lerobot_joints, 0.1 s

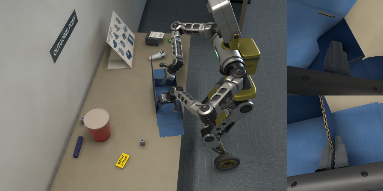R joints 78 37 -105 119 -143 76 -85, 444 -111 39, 54 -1 -84, -1 -100 0, 2. L joints 82 46 -103 114 -131 50 6, 484 110 65, 49 -29 -82, 86 29 42, 0. Torso joints 375. Base. Camera 572 1340 1501, 1 -68 -73, -99 8 -8
{"right_j1.pos": 78.0, "right_j2.pos": 36.8, "right_j3.pos": -104.8, "right_j4.pos": 118.9, "right_j5.pos": -143.0, "right_j6.pos": 76.2, "right_j7.pos": -85.4, "right_grip.pos": 2, "left_j1.pos": 82.4, "left_j2.pos": 46.1, "left_j3.pos": -103.3, "left_j4.pos": 113.6, "left_j5.pos": -130.9, "left_j6.pos": 50.5, "left_j7.pos": 6.0, "left_grip.pos": 0, "t1.pos": 375.0, "forward.pos": 0.0, "left.pos": 0.0, "turn_left.pos": 0.0}

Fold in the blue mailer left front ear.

{"right_j1.pos": 77.8, "right_j2.pos": 36.9, "right_j3.pos": -105.0, "right_j4.pos": 119.0, "right_j5.pos": -143.8, "right_j6.pos": 76.0, "right_j7.pos": -85.2, "right_grip.pos": 0, "left_j1.pos": 87.2, "left_j2.pos": 50.8, "left_j3.pos": -106.7, "left_j4.pos": 113.3, "left_j5.pos": -118.4, "left_j6.pos": 48.4, "left_j7.pos": -12.8, "left_grip.pos": 0, "t1.pos": 375.1, "forward.pos": 0.1, "left.pos": -0.1, "turn_left.pos": 0.0}
